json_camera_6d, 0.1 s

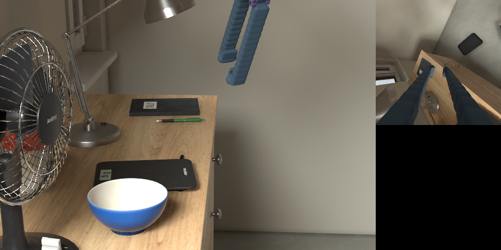R 111 -150 1564, -14 53 83, 29 83 -48, 43. Camera 539, -1 -95 -30
{"arm": {"position": [0.111, -0.150, 1.564], "rotation": [0.948, -0.173, 0.265, 0.286, 0.827, -0.484], "gripper": 0.043}}

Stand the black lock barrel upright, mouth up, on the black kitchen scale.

{"arm": {"position": [0.078, -0.120, 1.545], "rotation": [0.991, 0.119, 0.057, -0.056, 0.771, -0.634], "gripper": 0.032}}
